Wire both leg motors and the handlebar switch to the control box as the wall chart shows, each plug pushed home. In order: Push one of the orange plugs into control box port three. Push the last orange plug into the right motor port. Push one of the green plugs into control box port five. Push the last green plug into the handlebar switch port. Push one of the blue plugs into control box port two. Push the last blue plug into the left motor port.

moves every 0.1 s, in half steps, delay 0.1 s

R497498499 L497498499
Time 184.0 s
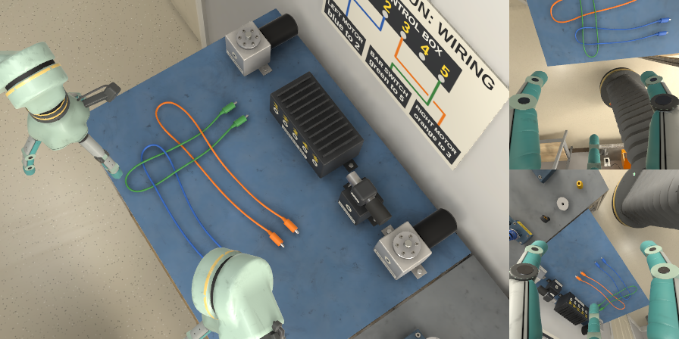C569 R496739288500600500416500554142t500418647i571541647m429541647e515698223 L428743360500600500584500446142t500582647i571459647m429459647e358691355

B501500496
B504500486
B508500472
B512500458
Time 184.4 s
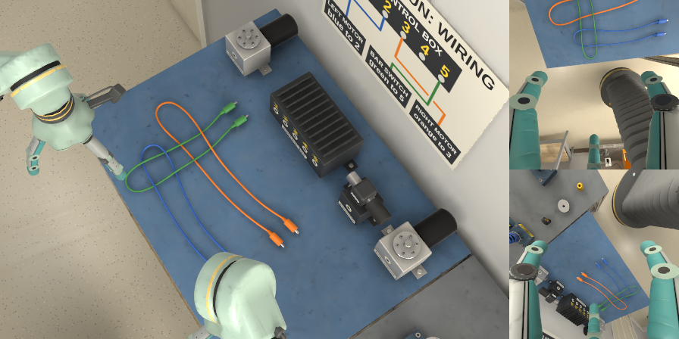C569 R497739286500600500417500556142t500418647i571541647m429541647e516698222 L432743359500600500583500444142t500582647i571459647m429459647e360691356

B516500446
R500498500 B519500436
B522499428
B523499423
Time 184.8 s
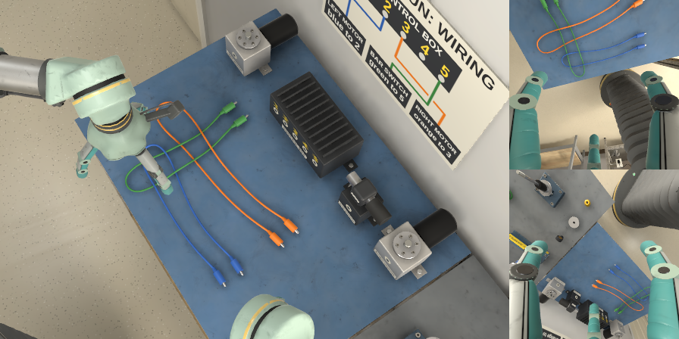C569 R508739272500600500427500568142t500418647i571541647m429541647e516698207 L455743354500600500573500432142t500582647i571459647m429459647e381691362

B523499420
B523499420
B523499423
B521499430
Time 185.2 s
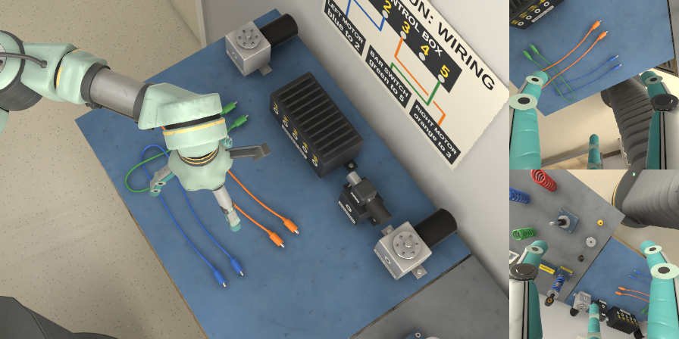C569 R520739249500600500444500583142t500418647i571541647m429541647e513698184 L486743341500600500556500417142t500582647i571459647m429459647e415691365

B518499438
B515499449
B511500462
B507500476
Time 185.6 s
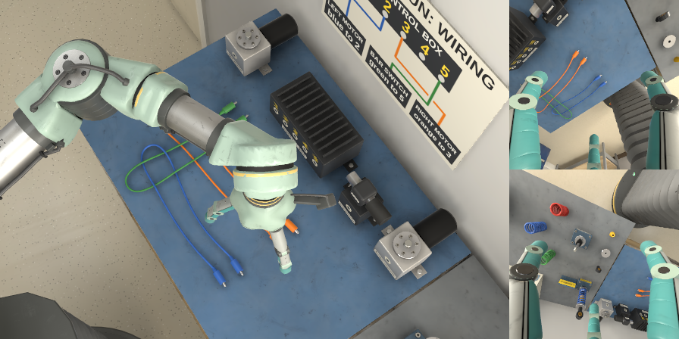C569 R525739230500600500458500591142t500418647i571541647m429541647e506698166 L507743326500600500542500409142t500582647i571459647m429459647e443691361

L493496503
hold
hold
hold
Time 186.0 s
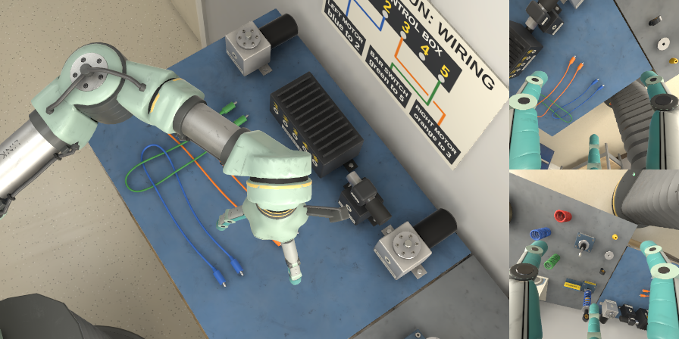C569 R525739227500600500461500592142t500418647i571541647m429541647e504698162 L510743324500600500539500408142t500582647i571459647m429459647e449691360

hold
hold
R498496501
L496502502
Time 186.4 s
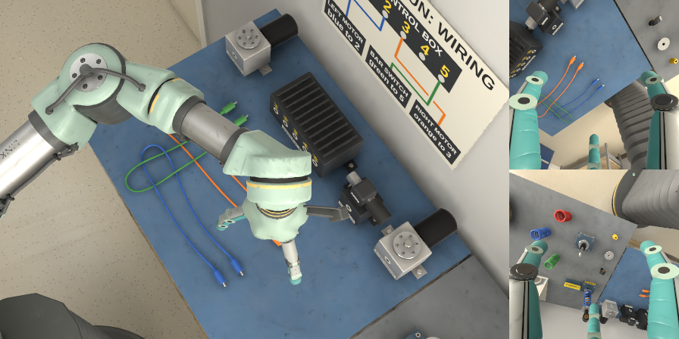C569 R525739227500600500461500592142t500418647i571541647m429541647e504698162 L510743324500600500539500408142t500582647i571459647m429459647e449691360

Re501504506 L494508502e503514497
L494516502e503520497
Re501512508 L496524502e503530497
Re499512509 L498528501e505534496
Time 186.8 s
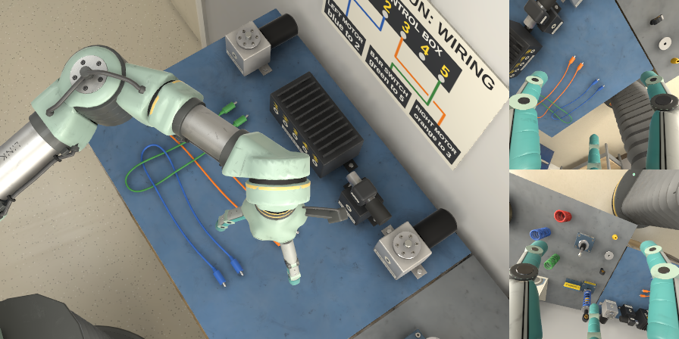C569 R525739227500600500461500592142t500418647i571541647m429541647e504698162 L509745324500600500539500408142t500582647i571459647m429459647e449692360

Re500514511 L498534501e505540496
Re498516512 L496540500e503546497
R496494502e497516512 L496544500e503548497
Re497516512 L496546500e503552497
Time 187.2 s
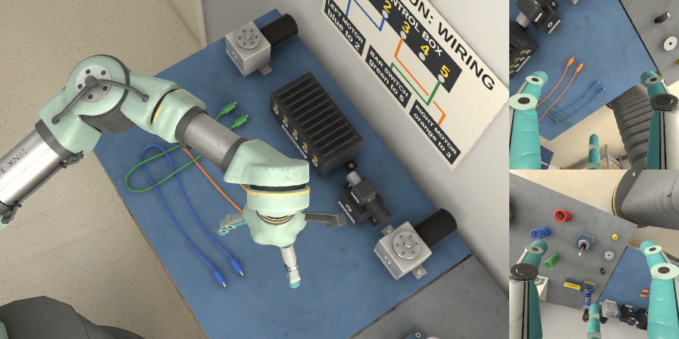C569 R525739227500600500461500592142t500418647i571541647m429541647e504701163 L510751324500600500539500408142t500582647i571459647m429459647e449698360

Re496516515 L496550502e503554497
Re496516515 L498552501e503556497
Re493516514 L498554501e503558497
Re493516514 L498552501e503558497
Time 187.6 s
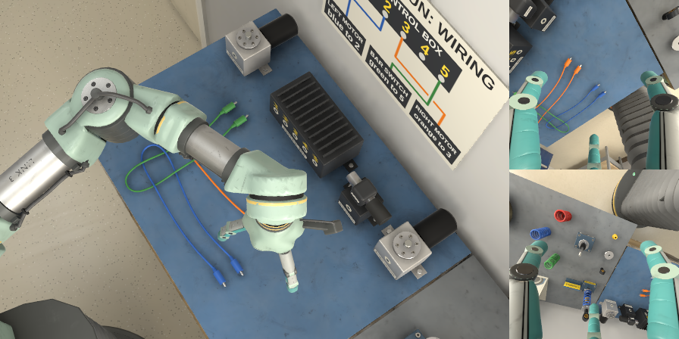C569 R525739227500600500461500592142t500418647i571541647m429541647e503703164 L510760324500600500539500408142t500582647i571459647m429459647e449707360

Re491516515 L496552502e503558497
Re492516517 L496550502e503556497
Re491516515 L496548502e503554497
R496498502e491514515 L496542502e503550497
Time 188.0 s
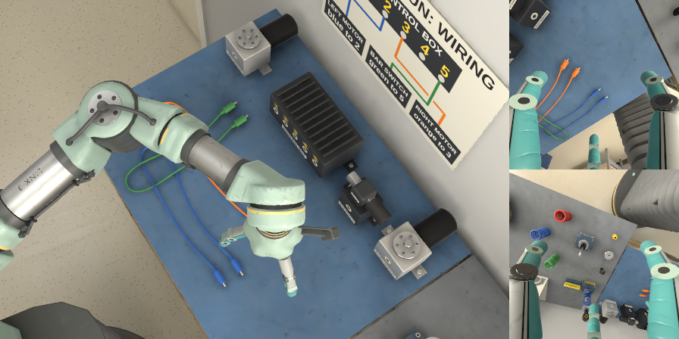C569 R525739227500600500461500592142t500418647i571541647m429541647e501706166 L510769324500600500539500408142t500582647i571459647m429459647e449716360

Re491512515 L497538499e503544497
Re493510514 L497534499e503540497
Re494508511 L497530499e503534497
Re496508511 L496522502e503528497
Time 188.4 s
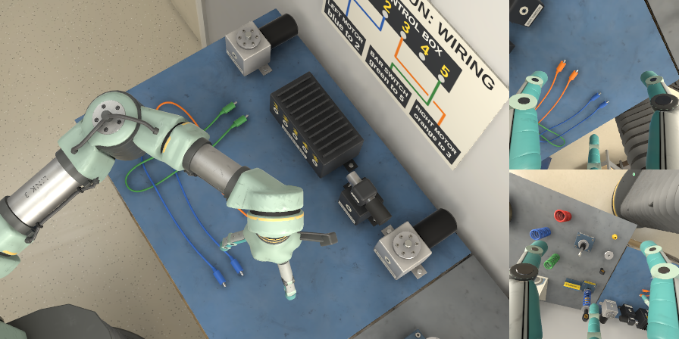C569 R525739227500600500461500592142t500418647i571541647m429541647e499708168 L510776324500600500539500408142t500582647i571459647m429459647e449724360

L496516502
L496510502
hold
hold
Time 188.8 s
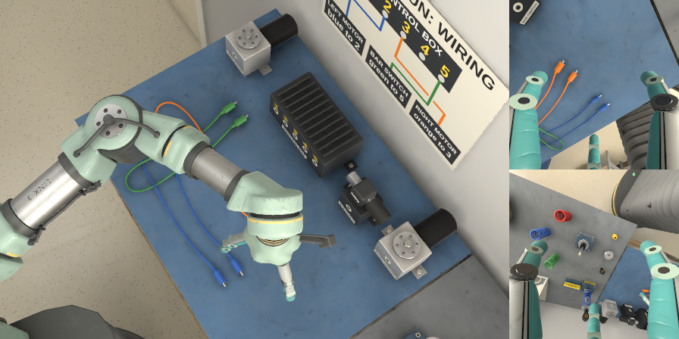C569 R525739227500600500461500592142t500418647i571541647m429541647e498709169 L509779324500600500539500408142t500582647i571459647m429459647e449727360

hold
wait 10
L498498505497498499500t500492500i493504500m507504500
L498500512494496496500t500488500i489506500m511506500
L497502523489494494500t500489500i490506500m510506500
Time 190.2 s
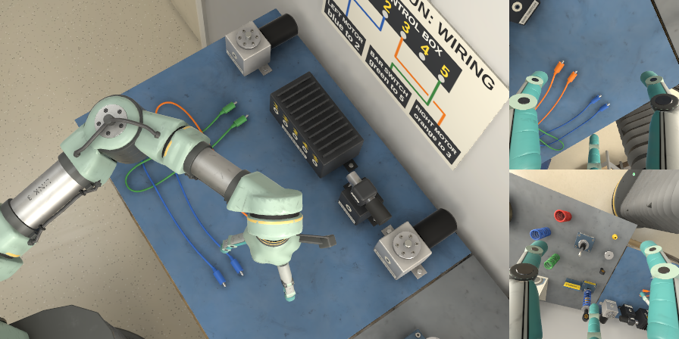C569 R525739227500600500461500592142t500418647i571541647m429541647e498709169 L509779324500600500539500408142t500580647i569460647m431460647e449727360

L496506532484494494500t500491500i491505500m509505500
R496498502 L496508541482492493500t500494500i490506500m510506500
L497510545482492493500t500495500i490506500m510506500
L498510546483490490500t500495500i491505500m509505500
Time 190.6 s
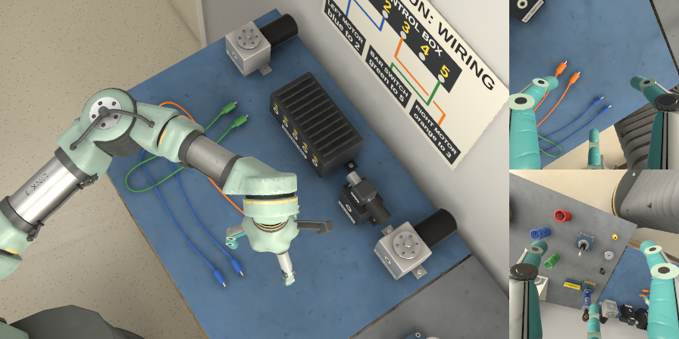C569 R525739227500600500461500592142t500418647i571541647m429541647e498709169 L510780328504600492542491410115t500566647i556467647m444467647e445731365

L497510545483490490500t500493500i490506500m510506500
L497510545483490490500t500492500i490506500m510506500
L497510545483492490500t500492499i490506499m510506499
L497512545483492490500t500492499i490506494m510506494
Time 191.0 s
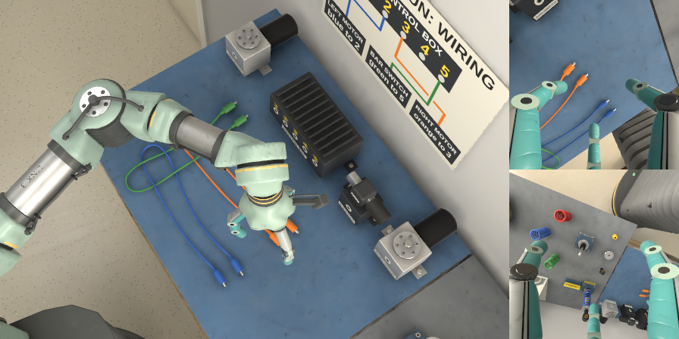C569 R525739227500600500461500592142t500418647i571541647m429541647e498709169 L510782335510598483546480414091t500559647i544474647m456474647e440736372

L497512545483492490500t500491500i490506490m510506490
L499514544483490490500t500491500i489506487m511506487
L499514544483490490500t500488495i490506491m510506491
L498516542483492490500t500488491i490506495m510506495
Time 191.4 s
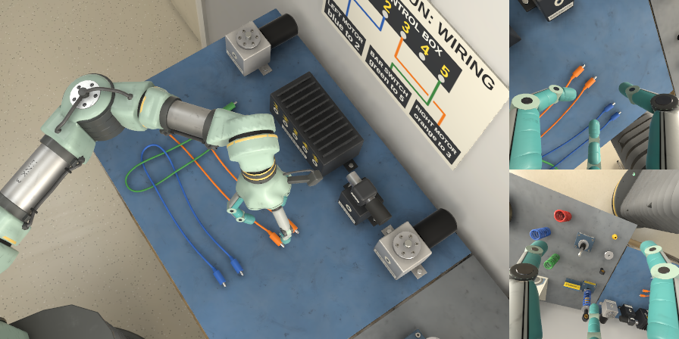C569 R525739227500600500461500592142t500418647i571541647m429541647e498709169 L510784343516595473549469419063t500548647i531482637m469482637e434742377

L498516540484492487500t500488489i491505499m509505499
L499520538484492487500t500488491i490506500m510506500
L500524537484490487500t500491495i495503500m505503500
L503528533485490489500t500493497i495503499m505503499
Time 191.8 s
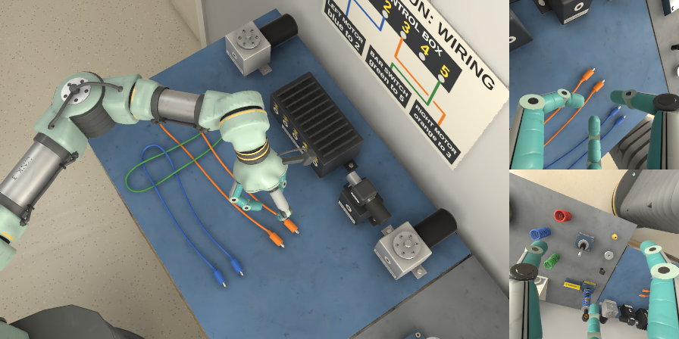C569 R525739227500600500461500592142t500418647i571541647m429541647e498709169 L510788349524591465551458425036t500532635i520489633m480489633e428748381

L503532527485490489500t500495499
L505534517484492487500t500495500
L505536507484492487500t500495500
L504530500486492488500t500494500
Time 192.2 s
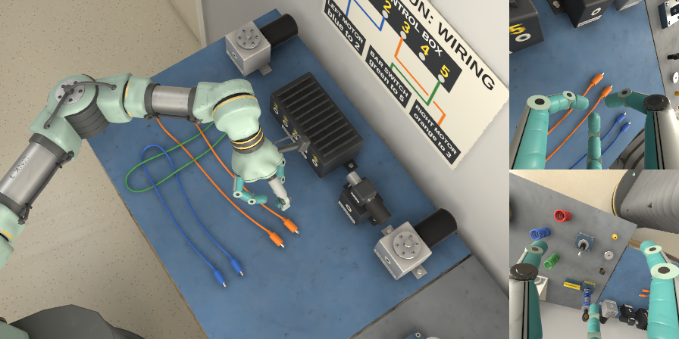C569 R525739227500600500461500592142t500418647i571541647m429541647e498709169 L511793354531585459552448432023t500524633i515491632m485491632e423755384

L502524495487492490500t500494499
L502514495490494491500t500498498i496502498m504502498
L500508496t500498500i500500501m500500501
L499502498497498497500t500498499i496502498m504502498
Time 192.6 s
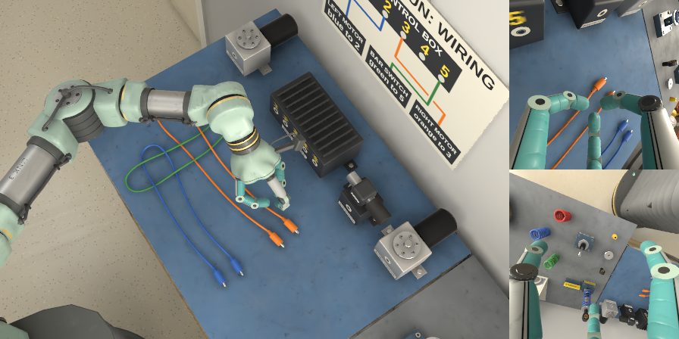C569 R525739227500600500461500592142t500418647i571541647m429541647e498709169 L513798354538580454551440438018t500518632i514492632m486492632e420761385

Lt500499501i502499501m498499501
hold
hold
hold
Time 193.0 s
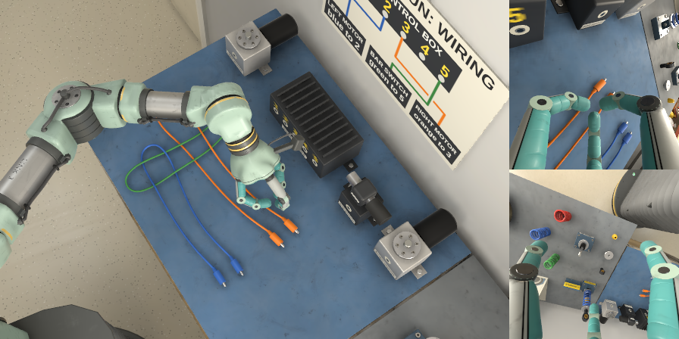C569 R525739227500600500461500592142t500418647i571541647m429541647e498709169 L513798354540579453551438440016t500517632i514492632m486492632e420762385

hold
hold
L497496497
hold
hold
L497496499
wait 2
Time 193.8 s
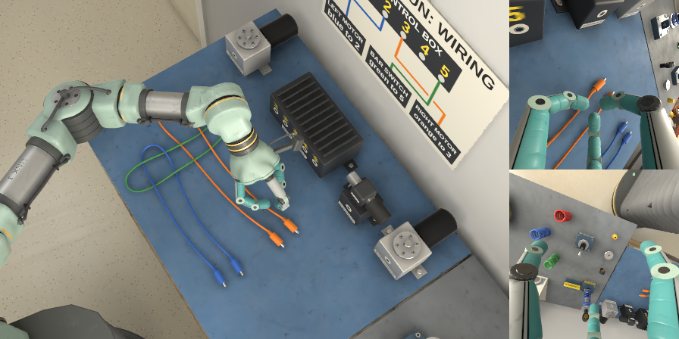C569 R525739227500600500461500592142t500418647i571541647m429541647e498709169 L513798354540579453551438440018t500517632i515492632m485492632e419762385

L503502492
L509510485
L518520477
L523530473500502500500
L523534473
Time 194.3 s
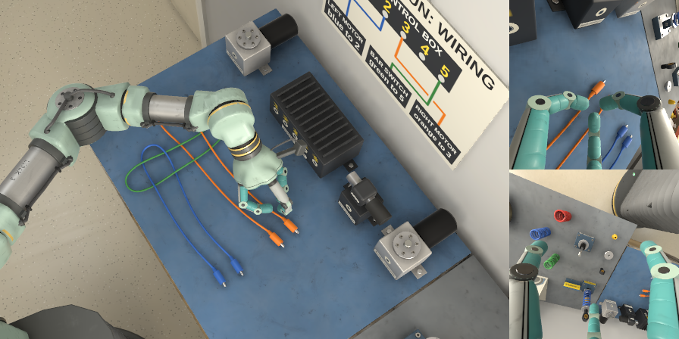C569 R525739227500600500461500592142t500418647i571541647m429541647e498709169 L515800351539579453551438440018t500517632i515492632m485492632e421763384

L518536477
L511528485
L505520491t500496500i497502500m503502500
L499510498t500495500i496502500m504502500
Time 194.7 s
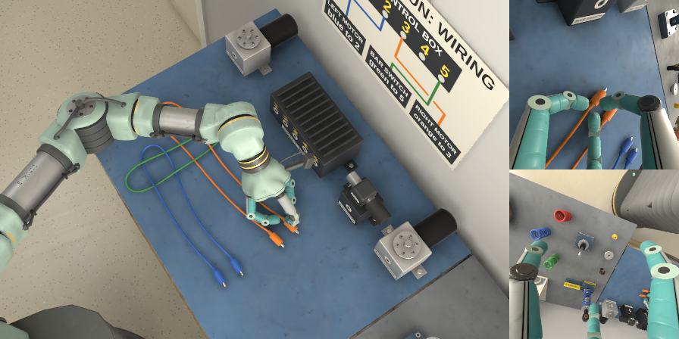C569 R525739227500600500461500592142t500418647i571541647m429541647e498709169 L518806348539579452550438439018t500517632i515492632m485492632e425766382

L497504499t500495500i496502500m504502500
L497502499t500496500i496502500m504502500
L497502499t500501500i496502500m504502500
Li496502500m504503500
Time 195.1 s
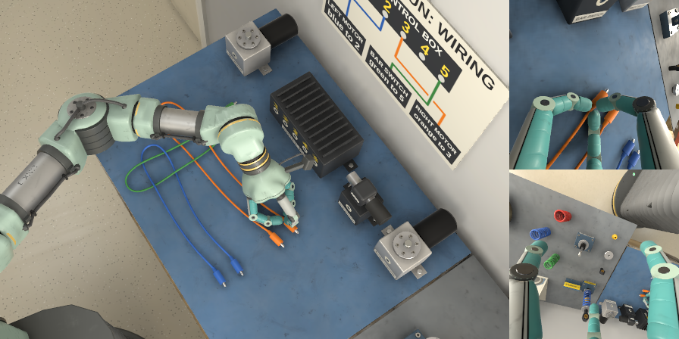C569 R525739227500600500461500592142t500418647i571541647m429541647e498709169 L518807348539579452550438439008t500512633i510494633m489494633e425767382

Li496502500m500500499
Lt500499500i499500499m501500499
Lt500496498i495503496m506502496
hold
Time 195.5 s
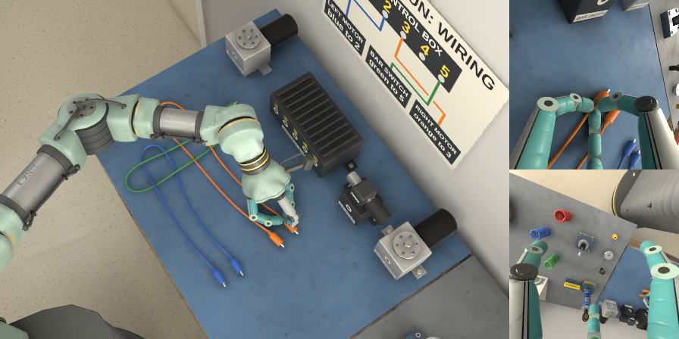C569 R525739227500600500461500592142t500418647i571541647m429541647e498709169 L518807348539579452550438439007t500513632i508495633m490495633e425767382

hold
L497494499t500496499i494503496m507503496
L497488499500498500500t500496499i493503495m507503495
L497476499499490498500i493504494m508504494
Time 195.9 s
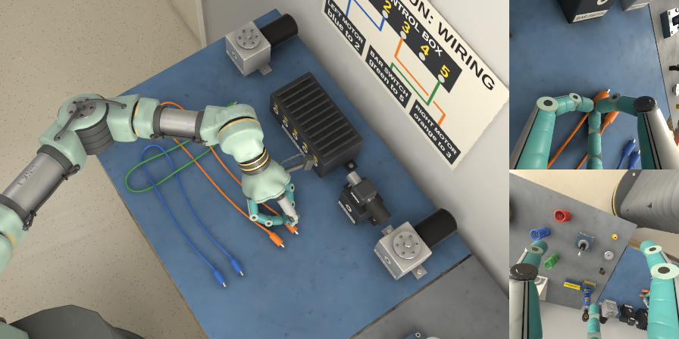C569 R525739227500600500461500592142t500418647i571541647m429541647e498709169 L518807348539579452550438439005t500511631i509495633m491495633e425767382

L497466499499478498500t500497499i491504494m509504494
L494456502499466498500t500497499i491504494
L491452508499460498500m509503494
L487456521499456498500i490503493m510503494
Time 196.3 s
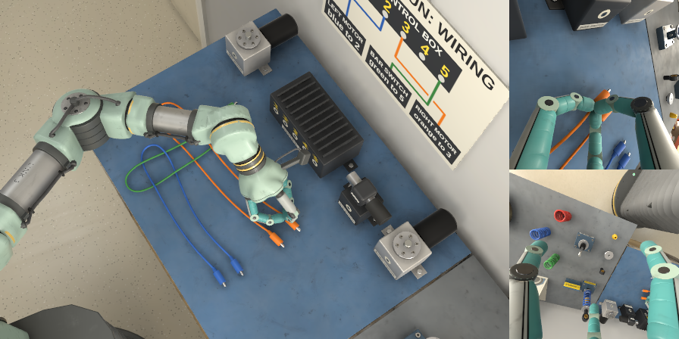C569 R525739227500600500461500592142t500418647i571541647m429541647e498709169 L518802348545578458557438447002t500508630i509497633m491497632e422766383

L483464531499454498500t500497499i490504493
L481476541499454498500m510504494
L479482544499454498500
L478490546499454498500
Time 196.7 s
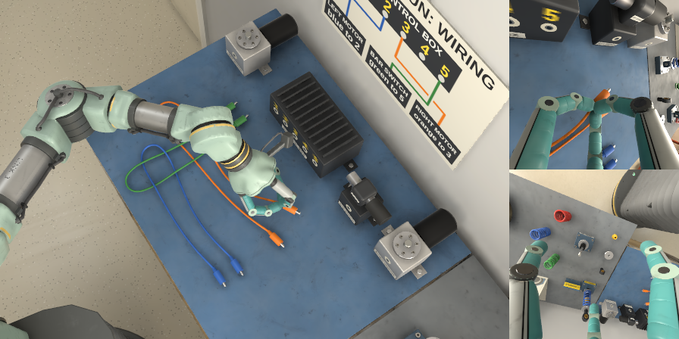C569 R525739227500600500461500592142t500418647i571541647m429541647e498709169 L516797354556578471569437464001t500508630i509497633m491497633e416764386

L478492546499454498500
L478496546499454498500
L479496548499454498500
L481498547500454500500
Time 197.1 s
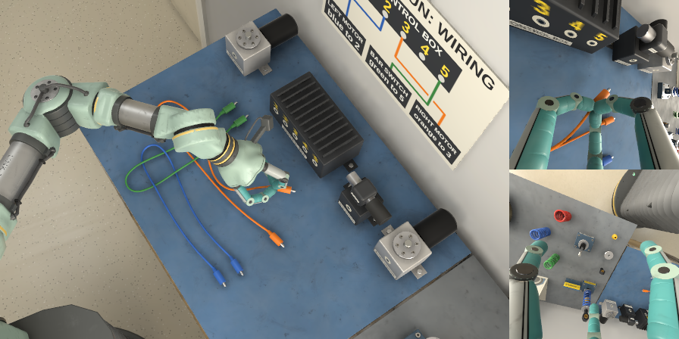C569 R525739227500600500461500592142t500418647i571541647m429541647e498709169 L512796362563577486575436483001t500508630i509497633m491497633e409763389

L481498547500452500500
L483500546502452499500
L486500548501452497500
L490502548501454497500i489504493m510504493
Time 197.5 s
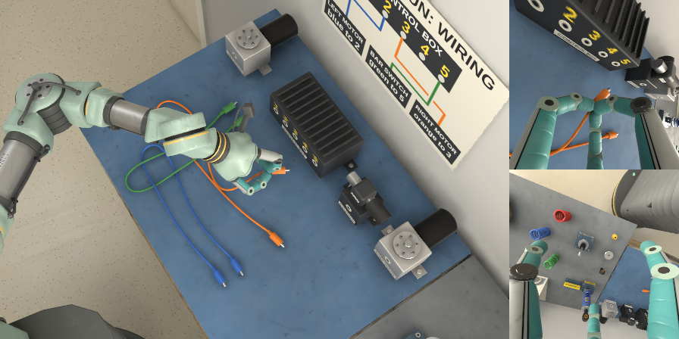C569 R525739227500600500461500592142t500418647i571541647m429541647e498709169 L510796371564577504576436504001t500508630i509497633m491497633e406763390

L494504548501454497500
L504506544500454500500
L513508540502454499500t500496498m511504493
L519508529502456499500
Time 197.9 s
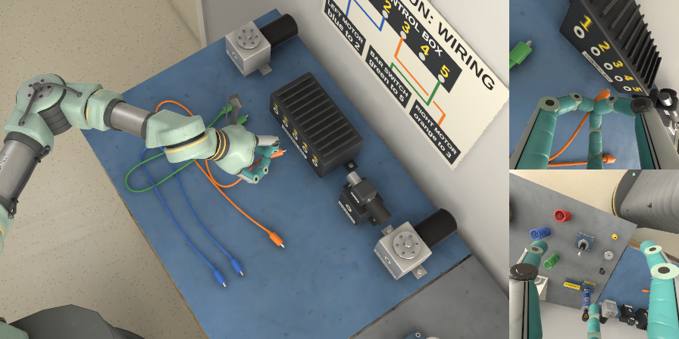C569 R525739227500600500461500592142t500418647i571541647m429541647e498709169 L509797379562576521572435525001t500508631i509497634m491497633e406764390

L519508518502460499500
L515504509502470499500i489504492
L509502505500482500500
hold
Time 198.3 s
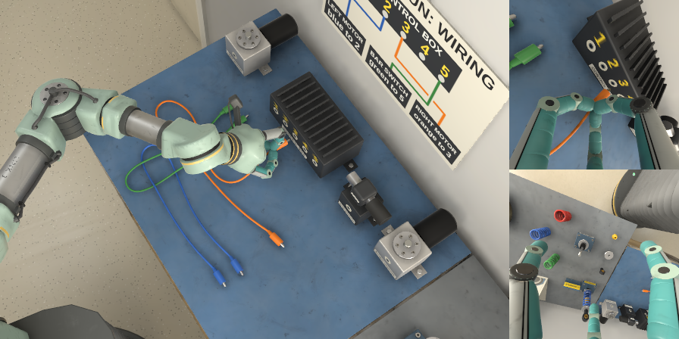C569 R525739227500600500461500592142t500418647i571541647m429541647e498709169 L512799383556576534565435539001t500507631i509497634m491497634e413764387

L500498500500496500500
hold
hold
L497496499
